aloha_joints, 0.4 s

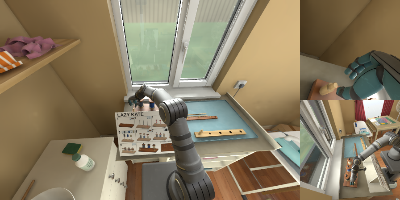R joints -14 43 5 74 36 38 -64, 577 253 129, -1 3 -100, 54 84 2, 28, tips 13 19 105, 18 60 105, 3 60 105. Torso joints 588. Base. Camera 22 154 717, 72 -5 -69, -6 -100 0
[-0.252, 0.759, 0.085, 1.296, 0.632, 0.660, -1.111, 0.35, 0.013, 0.019, 0.105, 0.018, 0.060, 0.105, 0.003, 0.060, 0.105, 0.588, 0.000, 0.000, 0.000]

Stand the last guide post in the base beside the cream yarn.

[-0.145, 0.523, 0.067, 1.409, 0.622, 0.831, -1.130, 0.37, 0.013, 0.019, 0.105, 0.017, 0.061, 0.105, 0.003, 0.060, 0.105, 0.588, 0.000, 0.000, 0.000]
